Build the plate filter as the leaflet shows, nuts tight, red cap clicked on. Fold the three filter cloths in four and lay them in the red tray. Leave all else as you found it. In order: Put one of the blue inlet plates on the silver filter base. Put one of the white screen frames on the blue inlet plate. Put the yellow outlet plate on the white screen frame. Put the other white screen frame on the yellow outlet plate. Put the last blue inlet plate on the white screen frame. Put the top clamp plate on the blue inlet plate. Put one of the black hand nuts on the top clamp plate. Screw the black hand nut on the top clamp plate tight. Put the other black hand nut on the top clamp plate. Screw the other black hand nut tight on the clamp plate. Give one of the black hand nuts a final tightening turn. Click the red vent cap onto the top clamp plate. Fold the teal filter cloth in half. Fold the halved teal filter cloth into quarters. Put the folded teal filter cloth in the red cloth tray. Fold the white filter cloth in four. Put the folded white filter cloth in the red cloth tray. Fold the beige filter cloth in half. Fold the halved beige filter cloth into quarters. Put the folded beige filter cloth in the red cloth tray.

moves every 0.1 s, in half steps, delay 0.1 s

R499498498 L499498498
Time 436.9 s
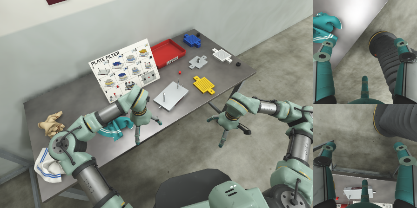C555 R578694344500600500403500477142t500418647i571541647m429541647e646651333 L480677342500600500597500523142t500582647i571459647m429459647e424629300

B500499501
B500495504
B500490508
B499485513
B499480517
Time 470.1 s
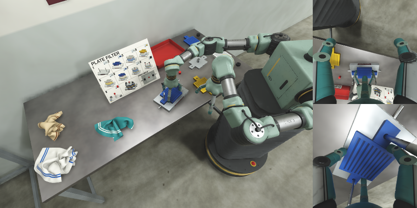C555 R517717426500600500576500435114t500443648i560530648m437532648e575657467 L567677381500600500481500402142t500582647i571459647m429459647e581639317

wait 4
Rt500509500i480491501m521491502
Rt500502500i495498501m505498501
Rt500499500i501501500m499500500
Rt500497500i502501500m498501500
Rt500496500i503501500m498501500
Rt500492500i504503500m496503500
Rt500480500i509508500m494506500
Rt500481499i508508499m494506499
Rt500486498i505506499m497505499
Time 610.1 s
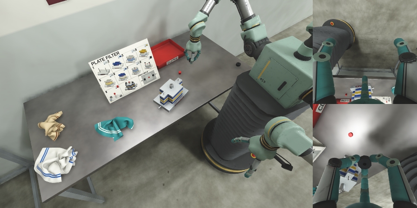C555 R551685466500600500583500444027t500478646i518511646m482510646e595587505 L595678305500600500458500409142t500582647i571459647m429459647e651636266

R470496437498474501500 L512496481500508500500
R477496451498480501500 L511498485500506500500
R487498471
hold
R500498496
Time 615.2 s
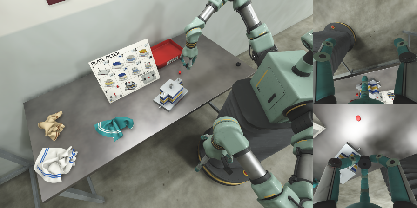C555 R546685456500600500589500455027t500478646i518511646m482510646e598590487 L551678308500600500425500433142t500582647i571459647m429459647e591636252

R489498476498486501500t499515493i483492492m521488488 B510512473
R489498476498486501500 B510512473
R487498477500486500500 B510512473
R487498477500486500500 B510512473
R490496478500486500500 B510512472
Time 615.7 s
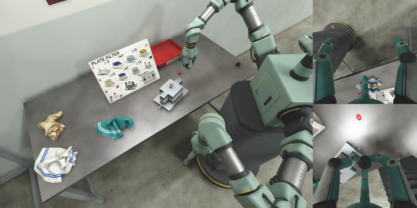C555 R545685455501600499590499455027t500479646i519511646m482510646e600590483 L540678312500600500420500441142t500582647i571459647m429459647e574636253

R487496477501486502500 B510512472
R489498476501486502500 B510512473
R489498476500486500500 B510512473
R489498476500486500500 B510512472
R487496477500486500500 B510512472
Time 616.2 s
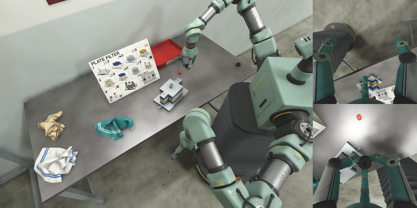C555 R545685455500600500589500455027t500479646i519511646m482510646e602590479 L529678317500600500414500449142t500582647i571459647m429459647e557636255

R488498479500484500500 B510512473
R487498477500484500500e476510494 B510512473
R489498476500484500500e477514496 B510512473
R489498476500486500500e478514500 B510512473
R489498476500486500500e478514500 B510512473
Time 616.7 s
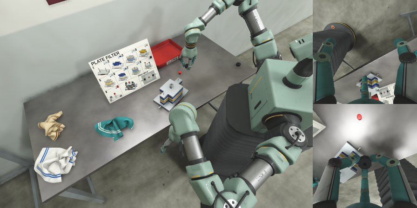C555 R545685455500600500590499456027t500479646i519511646m482510646e603591476 L519678323500600500410500457142t500582647i571459647m429459647e541636259

R490498478500486500500e478516500 B510512473
R488498479498486501500e479516501 B509512473
R488498479498486501500e479516501 B509511474
R490498478500486500500e479516501 B509511474
R490496478501486502500e479516501 B510511475
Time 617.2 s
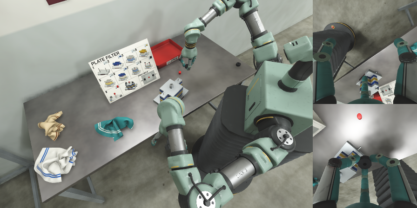C555 R545685454501600499590499456027t500479646i519511646m482510646e604593475 L510678329500600500406501465142t500582647i571459647m429459647e529636263

R490498478500488500500e480518503 B509511475
R490498478500488500500e480518503 B509511476
R490498478500488500500e480518503 B508511476
R492498479500488500500e482518503 B509511476
R490498480500488500500e482518503 B508510477
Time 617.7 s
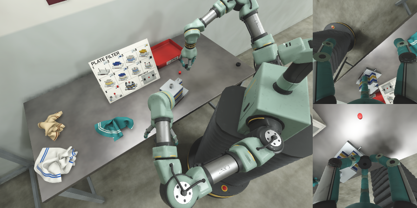C555 R544685454501600500590499456027t500479646i519511646m482510646e605596475 L501678337500600500404500474142t500582647i571459647m429459647e512636270

R491496482500488500500e482518503 B508510478
R491498482500488500500e482518505 B508509478
R493498481500488500500e482516505 B508509478
R491498482498488501500e482516505 B508509479
R492500484498490501500e482516505 B507509480
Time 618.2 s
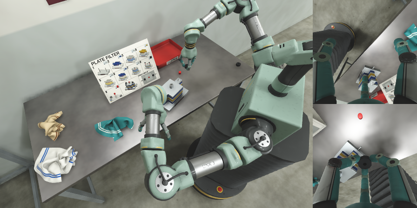C555 R544685454501600500590499457027t500479646i519511646m482510646e606599474 L495678344500600500402500481142t500582647i571459647m429459647e500636276

R491496482501490502500e484516504 B507509481
R494498483501490502500e484518504 B506508482
R494498483500490500500e484518504 B506508483
R494498485500490500500e484518504 B506507483
R495498487500492500500e484516504 B506507484
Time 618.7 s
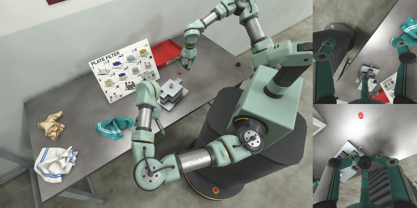C555 R544685454500600499590500457027t500479646i519511646m482510646e607601474 L490678349500600500401500487142t500582647i571459647m429459647e493636281

R495498487500492500500e485516506 B506507484
R495498487500492500500e487516505 B505507485
R495496487500492500500e487516505 B505506486
R495498487500492500500e487516505 B505506488
R498498488e489514504 B505505488
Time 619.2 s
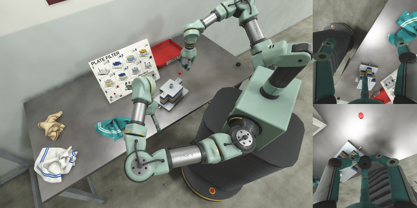C555 R543685453501600500591499458027t500479646i519511646m482510646e608604474 L486678355500600500400500492142t500582647i571459647m429459647e484636287

R496498491500494500500e489512504 B504505489
R496498491e491512504 B503504490
R499498492500494500500e491512504 B503504491
R499498492e491512504 B503504491
R500496494500496500500e490510502 B503504492
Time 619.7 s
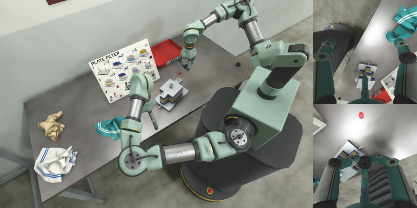C555 R543685453501600500591499458027t500479646i519511646m482510646e608606474 L484678359500600500400500496142t500582647i571459647m429459647e480636290

R498498494500496500500e493510503 B502503494
R498498494 B502502495
R500498496 B501502496
B501502496
R501498497t499515493i483493493
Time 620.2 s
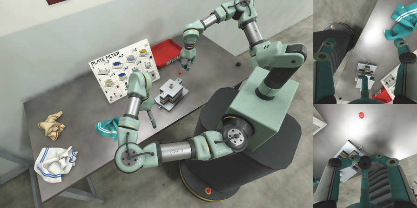C555 R543685453501600500591499458027t500479646i519511646m482510646e608607474 L482678361501600500400501498142t500582647i571459647m429459647e477636293

R501496497501498502500
R501498497
hold
hold
hold
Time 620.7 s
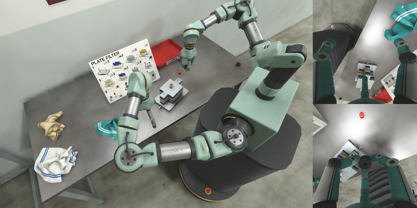C555 R543685453500600500591500458027t500479646i519511646m482510646e608607473 L482678361500600500400500498142t500582647i571459647m429459647e476636293

Rt499514494i483493492
Rt499514494m520487488
Rt499514494
Rt499514494
Rt499514494
Rt499514494
R505496502t499514494
R507492508t499514494
R515488516500502500500t499514494
R521482526500504500500t499514494
R529476536t499514494
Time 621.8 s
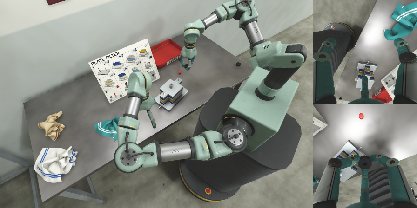C555 R544684454500600500591500458027t500479646i519511646m482510646e609607474 L482678361501600500400501498142t500582647i571459647m429459647e476636293

R537468546500506500500t499514494
R544464554500506500500t499514494
R552458559500508500500t499514494e558480500
R559454565500510500500t499514494e565476497
R566450567500510500500t499514494e571474495
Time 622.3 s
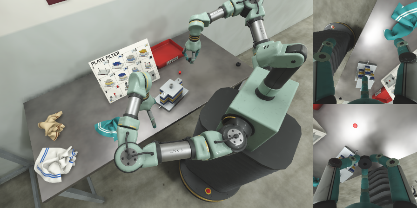C555 R552677465500600500589500454027t500479646i519511646m482510646e621603474 L482678361500600500400501498142t500582647i571459647m429459647e476636293

R575448568500512500500t499514494e574476493
R583446567502512499500t499514494e578478492
R589446567502514499500t499514493i483493491e581480488
R597446564502514499500e584482485
R602448560500514500500e585484481
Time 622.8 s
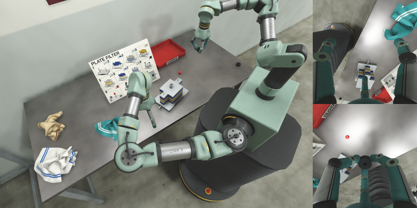C555 R568668479500600500584500446027t500479645i518511646m482510646e638599473 L482678361500600500400500498142t500582647i571459647m429459647e476636293

R607450556500514500500e588486477
R611454550499516498500e587490476
R615460544499516498500e589496475
R619466536501516497500t499514494i483493492e588500473
R620474529501514497500e590506472
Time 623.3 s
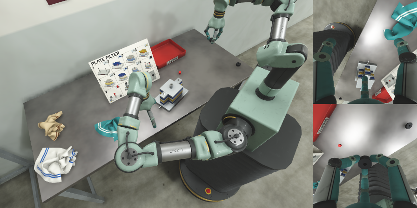C555 R589659489499600500578500438027t500479645i518511646m482510646e657598468 L482678361500600500400500498142t500582647i571459647m429459647e476636293

R619482521501512497500e589512470
R616492514501510497500t499514494e587520471
R612502507500510500500t499514494e586528472
R606514498t499514494e583536475
R597524491t499514493e579544478
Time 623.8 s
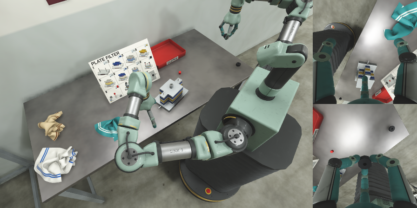C555 R610658492499600500574500433027t500479646i518511646m482510646e673601463 L482678361500600500400500498142t500582647i571459647m429459647e476636293

R588536484501498497500t499514493e573556483
R574546476501494497500t499514493e565568490
R557556470501488497500t499514494e556586502
R536564461499480498500t499514494e543610518
R513566456499472498500t499514494e521632537
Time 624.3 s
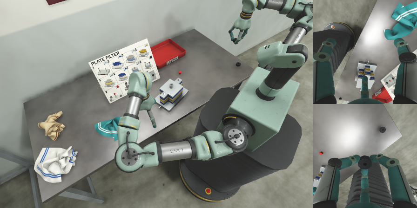C555 R626667488499600500576501435027t500479645i518511646m482510646e690617460 L482677361500600500400500498142t500582647i571459647m429459647e476636293

R494560455499468498500t499514494m521488488e498644550
R481546462501470497500t499514494i484492492e476640556
R477532468502474499500t499514494e467612549
R477522474500478500500t499514494
R479516478500480500500t499514494
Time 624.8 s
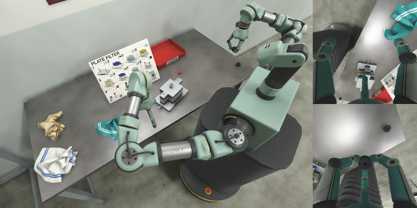C555 R623676482500600500586500450027t500479646i519511646m482510646e689638467 L482678361500600500400500498142t500582647i571459647m429459647e476636293

R481512477499480498500t499514494e471542524
R479510478499480498500t499514494e470532522 Le501498502
R476510477500478500500t499514493e470524522 Le501498502
R473508478500476500500t499514494e469518520 Le501500502
R470506477500474500500t499514494e467514521 Le501502502
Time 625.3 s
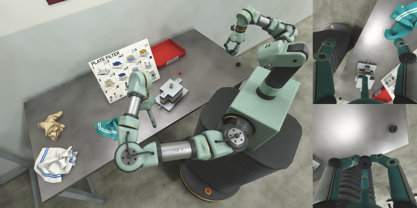C555 R619679479500600500593500462027t500479645i519511646m482510646e684646472 L482677361500600500400500498142t500582647i571459647m429459647e476635293

R467502476500474500500t499514494e462510523
R467498474500472500500t499514494e464504522 Le501500502
R465496475500470500500t499514494e460500519
R465494475500470500500t499514494e463494521 Le501498502
R465490477500470500500t499514494e460490519
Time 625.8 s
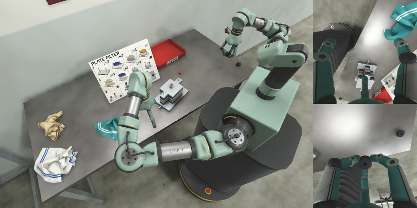C555 R611680474500600500598500482027t500479646i519511646m482510646e676648477 L482678361500600500400500498142t500582647i571459647m429459647e476635293

R468488478500470500500t499514494e461486517
R470486477501470502500t499514494e465486515
R471484479501470502500t499514494e467486515
R473482480500472500500t499514494e467484515
R476480481500474500500t499514494e468478512
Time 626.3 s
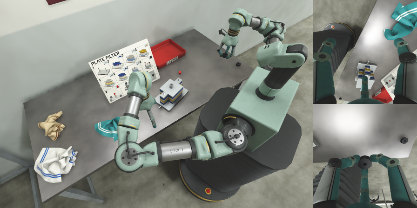C555 R605678470500600500600500502027t500479646i519511646m482510646e670645480 L482678361500600500400500498142t500582647i571459647m429459647e476635293

R479480484500476500500t499514494e472480511
R482480486500478500500t499514494e479476508
R484482487500480500500t499514494
R489482489500484500500t499514494
R492484490500486500500t499514494
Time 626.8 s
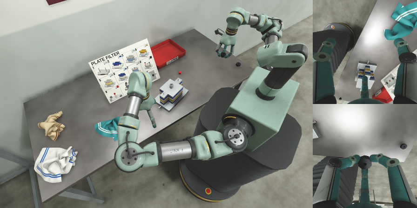C555 R601674468500600500599500517027t500479646i519511646m482510646e665641481 L482678361500600500400500498142t500582647i571459647m429459647e476635293

R495486491500490500500t499514494
R495488493500492500500t499514494
Rt499514494i483493492
Rt499514494
R501496497500498500500t499513494
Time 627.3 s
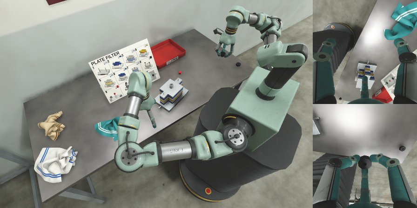C555 R600673467500600500598500522027t500479646i519511646m482510646e664640482 L482678361500600500400500498142t500582647i571459647m429459647e476635293

Rt499513494
Rt499513494
Rt499514494
Rt499514494
R497498497500498500500t499513494
R491498493500492500500t499513494 L499498496
R481498488500486500500t499513494 L496498495500502500500
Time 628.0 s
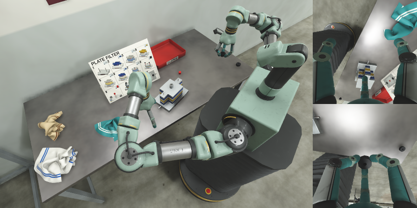C555 R600673467500600500597500523027t500479646i519511646m482510646e664639482 L482678361500600500400500498142t500582647i571459647m429459647e476635293

R469498480500476500500t499513494 L493498492500504500500
R456498474501468502500t499513494 L490498491500506500500
R447498469501460502500t499513494 L489498489500506500500
R440498465500456500500t499513494e429484516 L489498487500506500500
R439498463500454500500t499513494 L487498488500506500500
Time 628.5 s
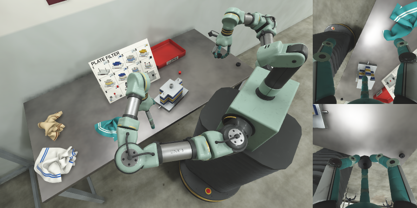C555 R593673463500600500591500541027t500479646i519511646m482510646e656638484 L481678360501600500400501501142t500582647i571459647m429459647e477635292

R436498462500454500500t499513494 L487498488500506500500
R436498462498452501500t499513494 L487498488500506500500
R434500461498452501500t499513494 L489496487501506502500
R434500461498452501500t499513494m521488487 L487496488501506502500
R436500460500452500500t499513494 L487496488501508502500
